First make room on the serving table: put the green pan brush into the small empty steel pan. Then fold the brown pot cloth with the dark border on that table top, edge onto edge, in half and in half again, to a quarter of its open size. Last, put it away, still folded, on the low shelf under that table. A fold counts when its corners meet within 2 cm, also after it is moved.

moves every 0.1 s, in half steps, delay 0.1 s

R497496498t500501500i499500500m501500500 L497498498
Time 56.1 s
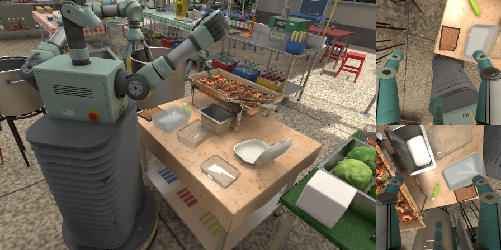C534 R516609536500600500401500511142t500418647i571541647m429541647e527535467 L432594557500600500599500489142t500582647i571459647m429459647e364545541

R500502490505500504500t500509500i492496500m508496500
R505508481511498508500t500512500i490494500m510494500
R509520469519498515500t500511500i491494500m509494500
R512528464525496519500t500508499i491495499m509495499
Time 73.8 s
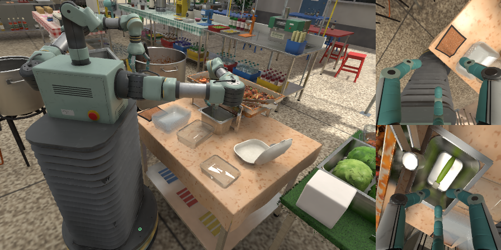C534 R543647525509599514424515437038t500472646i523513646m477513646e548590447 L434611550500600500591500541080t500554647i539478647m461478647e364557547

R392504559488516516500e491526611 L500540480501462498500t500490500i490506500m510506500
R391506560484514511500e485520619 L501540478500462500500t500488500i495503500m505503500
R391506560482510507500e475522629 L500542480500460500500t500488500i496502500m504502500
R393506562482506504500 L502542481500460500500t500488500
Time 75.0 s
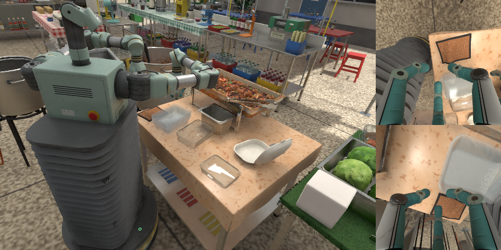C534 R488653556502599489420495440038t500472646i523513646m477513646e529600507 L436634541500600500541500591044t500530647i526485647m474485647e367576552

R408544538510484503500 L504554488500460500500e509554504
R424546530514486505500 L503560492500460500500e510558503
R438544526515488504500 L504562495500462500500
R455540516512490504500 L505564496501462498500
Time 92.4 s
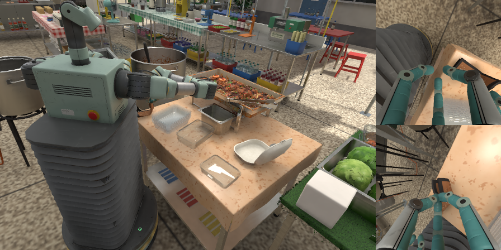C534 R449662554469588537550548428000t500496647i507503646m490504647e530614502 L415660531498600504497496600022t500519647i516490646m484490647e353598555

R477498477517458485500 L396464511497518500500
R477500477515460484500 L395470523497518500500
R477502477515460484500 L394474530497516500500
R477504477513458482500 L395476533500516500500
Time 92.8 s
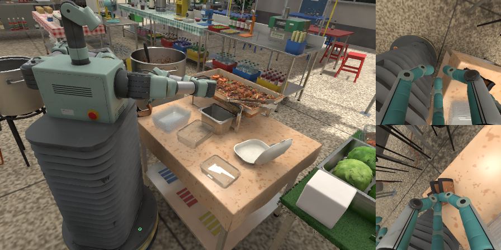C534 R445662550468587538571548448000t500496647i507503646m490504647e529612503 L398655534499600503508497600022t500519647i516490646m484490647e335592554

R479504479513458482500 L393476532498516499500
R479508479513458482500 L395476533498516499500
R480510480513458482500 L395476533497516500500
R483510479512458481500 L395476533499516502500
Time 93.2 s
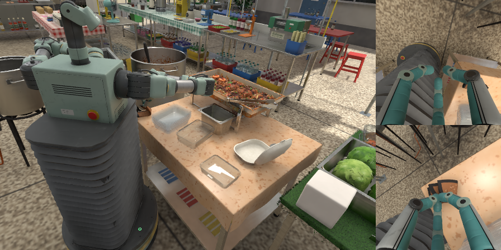C534 R441664547468587537586543471000t500496647i507504646m490504647e528611506 L380651540500600502518498598022t500519647i516490646m484490647e313587548

R483512479512458481500 L395476533500516500500
R485514481510458480500 L396476531500514500500
R483516482510458480500 L400478532498514499500
R486518482510458480500t500521486m525489482 L407478530497514500500
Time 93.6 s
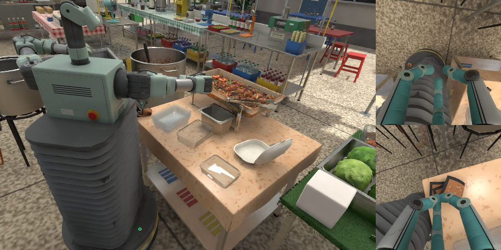C534 R439666544469589535594534497000t500498646i506505646m492501645e525610509 L362647546500600501527499596022t500519647i516490646m484490647e294583537

R488520483509458482500 L418480525499514502500
R489520484509458482500 L429482521499512502500
R491520486509458482500t500520486m526489481 L442484516500508500500
R492520487509458482500e484488521 L453488512500506500500
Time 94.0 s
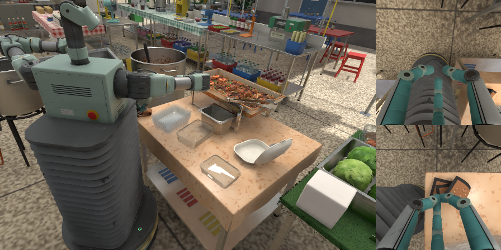C534 R436670541471590532595522523000t500497646i506505646m491501646e523609512 L347644551500600500534500594022t500519647i516490646m484490647e283581526

R494522488506458482500t500517488i479487484m523491484e480484523 L471492508
R496522489506458482500t500511493i487491491m515495491
R497522490505460484500t500504497i495496497m507500497
R499520492507464485500t500501498i499499499m503503499
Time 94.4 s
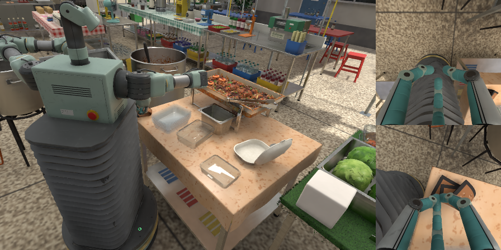C534 R435674539473592529588511547000t500497646i506505646m491501646e520607516 L342643552500600500536500593022t500519647i516490646m484490647e279581522

R499516492504470488500t500503498m504502498
R499512494503476490500t500511494i488493492m514496492
R500506497502484494500t500519489i478488484m523490484
Rt500522486i475485480m526488480
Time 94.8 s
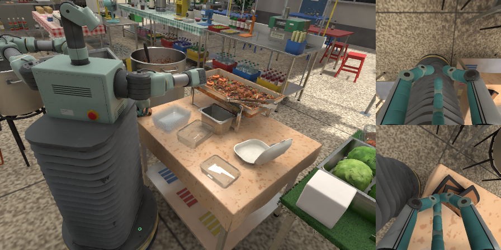C534 R435677538475593527579503562000t500497646i507505645m491503646e518606518 L342643552500600500536500593022t500519647i516490646m484490647e279581522

Rm526488481
Ri477484481
Ri477483482m526487482
hold
hold
Ri477483481m526487481
L502498497
R502500497
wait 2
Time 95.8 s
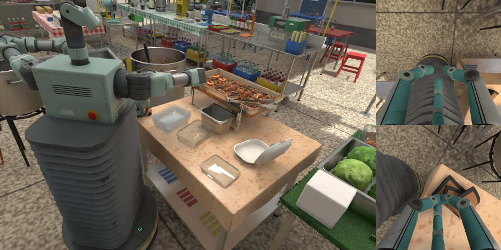C534 R435678538475593526577502563000t500498646i505506645m492503646e517605518 L343643552500600500536500593022t500519647i516490646m484490647e279581522

L501496498
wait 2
R508496506498502493500
R517496518494506485500 L501498498
R529496527490508477500
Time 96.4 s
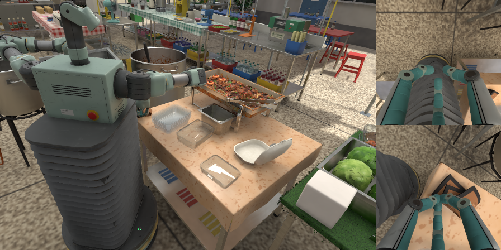C534 R436678538476594526577502563000t500498646i505506645m492503646e517605518 L343643552500600500536500593022t500519647i516490646m484490647e279581522

R539494532487510470500
R543488533485510466500
R546480532484510465500
R547476531484510465500
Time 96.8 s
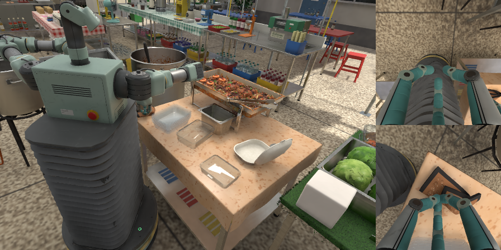C534 R442678543493598520580494559000t500498646i505506645m492503646e513599523 L343643552500600500536500593022t500519647i516490646m484490647e279581522

R547476531485510466500
R550482530487510470500
R551490532491508478500
R554500531495504486500
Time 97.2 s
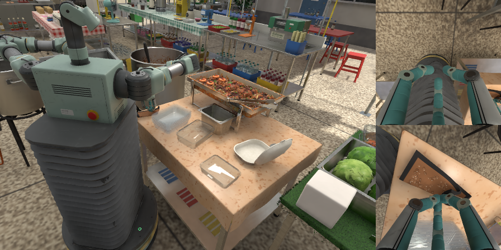C534 R451674549513599511581483555000t500498646i505506645m492503646e507590528 L343643552500600500536500593022t500519647i516490646m484490647e279581522

R553504530
R548494529
R539478525
R527466518
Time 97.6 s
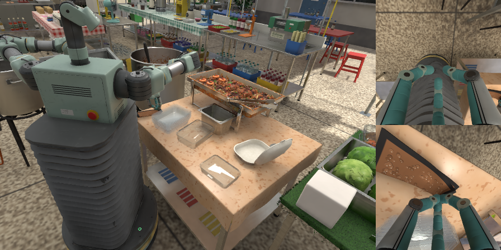C534 R460674554519598508581480554000t500498646i505506645m492503646e509588527 L343643552500600500536500593022t500519647i516490646m484490647e279581522

R518462513
R510472507
Rt500519487i478484481m525487481
Rt500513491i484488487m519491487
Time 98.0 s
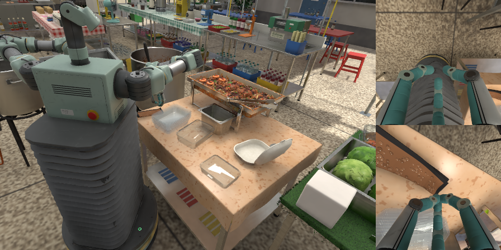C534 R463669557519598509581480554000t500498646i505506645m492503646e511584525 L343643552500600500536500593022t500519647i516490646m484490647e279581522

Rt500507495i492493494m511496494
Rt500500499i500498499m503501499
Rm502502499
R500502497498502503500t500500499i500499499m502502499
R498508496496508512500t500494500i504502500m498504500
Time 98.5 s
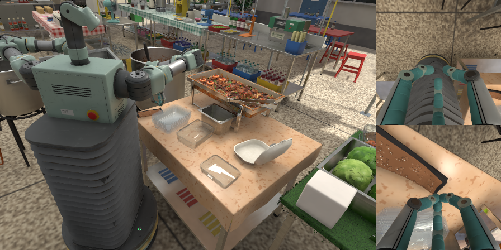C534 R464669557519598508581480554000t500495646i507506646m490504646e511584525 L343643552500600500536500593022t500519647i516490646m484490647e279581522

R498516496493514520500t500487500i508504501m494506500
R498522496491516526500t500486500i509505501m492506501
R496526499491516526500m494504501
R493530500493512522500t500496500i504501500
